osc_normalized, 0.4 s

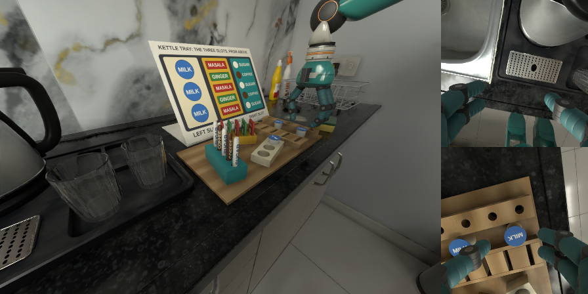R 356 -505 70, -5 1 -100, -98 17 5, 55, tips 0 -37 145, 12 35 146, -12 35 146. L 410 208 219, 1 -1 -100, 19 -98 1, 70, tips 0 44 146, 12 -42 147, -12 -42 147. Base. Head -38 30. Camera 179 -56 214, 68 -53 -50, -62 -79 0

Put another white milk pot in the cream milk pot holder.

[-0.001, -0.001, -0.059, 0.000, 0.000, 0.000, 0.50, 0.000, 0.073, 0.000, 0.000, -0.080, 0.000, 0.000, -0.079, 0.000, 0.000, 0.000, 0.000, 0.000, 0.000, 0.000, -0.11, 0.000, 0.000, 0.000, 0.000, 0.000, 0.000, 0.000, 0.000, 0.000, 0.000, 0.000, 0.000, 0.000, 0.000]
